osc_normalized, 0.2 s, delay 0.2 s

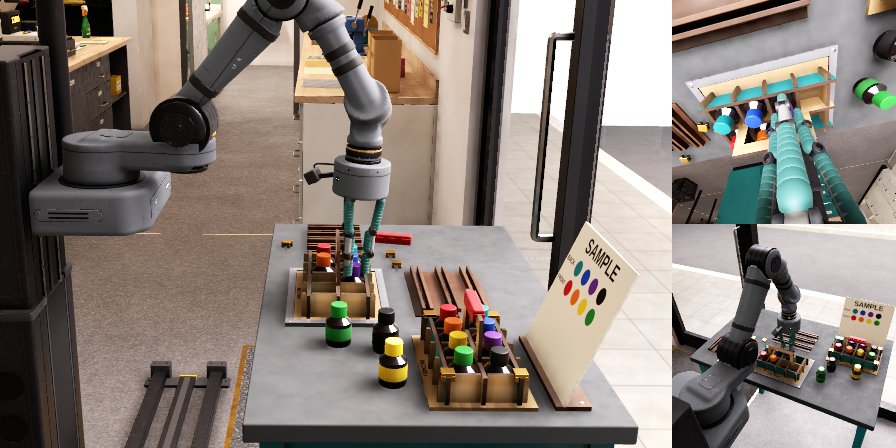R 518 -49 73, -6 0 -100, 50 -87 -3, 26. Base. Camera 442 -1533 620, 3 95 -30, 100 -2 2

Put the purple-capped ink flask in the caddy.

[0.000, 0.000, 0.000, 0.000, 0.000, 0.000, 0.36, 0.000, 0.000, 0.000]
